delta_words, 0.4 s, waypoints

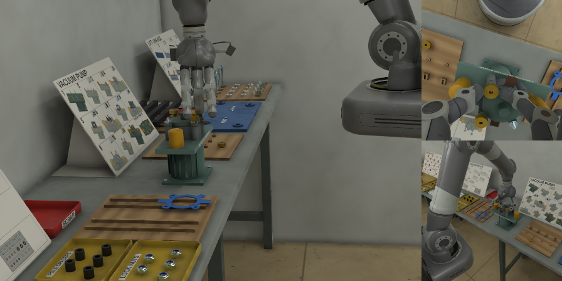R -50 355 1593, 0 100 0, 4 0 -100, 25, tips 0 -26 176, 30 115 165, 0 23 178, -30 114 166. Base. Camera 541, -2 27 96, 100 6 0

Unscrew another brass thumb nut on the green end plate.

R up 2 cw 48 open 1t500500500i500508494m500501500r500509493 B500500500
